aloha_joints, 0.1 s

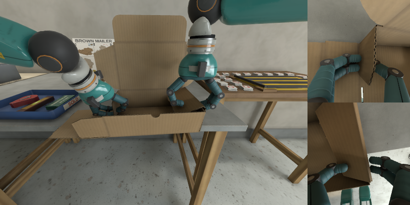R joints 86 47 -66 97 -100 91 -16, 484 -109 59, 0 -1 -100, -11 -99 1, 44, tips 0 -31 124, 12 29 130, -12 30 131. L joints 80 60 -80 111 -134 54 -2, 542 133 11, 50 -21 -84, 1 -97 24, 0, tips 0 13 129, 12 -3 129, -12 -5 129. Torso joints 447. Base. Head 0 26. Camera 194 0 220, 90 0 -44, 0 -100 0
[1.405, 1.050, -1.403, 1.929, -2.339, 0.941, -0.035, 0.00, 0.000, 0.013, 0.129, 0.012, -0.003, 0.129, -0.012, -0.005, 0.129, 1.495, 0.816, -1.151, 1.700, -1.744, 1.586, -0.281, 0.35, 0.000, -0.031, 0.124, 0.012, 0.029, 0.130, -0.012, 0.030, 0.131, 0.447, 0.000, 0.000, 0.000, 0.001, 0.459]

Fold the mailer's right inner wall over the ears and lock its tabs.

[1.370, 1.040, -1.405, 1.899, -2.366, 0.891, -0.023, 0.00, 0.000, -0.004, 0.119, 0.012, 0.008, 0.122, -0.012, 0.007, 0.122, 1.498, 0.810, -1.152, 1.690, -1.747, 1.584, -0.285, 0.34, 0.000, -0.031, 0.124, 0.012, 0.029, 0.130, -0.012, 0.029, 0.130, 0.446, 0.000, 0.000, 0.000, -0.001, 0.459]
